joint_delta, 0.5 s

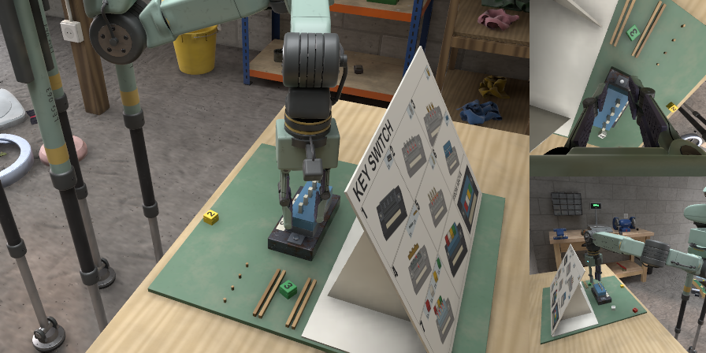R joints -15 110 92 86 70 90 -6, 713 -273 95, 0 0 -100, -90 -43 0, 35. Torso joints 591. Base. Camera 917 -904 642, -31 74 -59, 92 39 -1

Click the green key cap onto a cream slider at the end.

R653481585365501464125492 B500500500
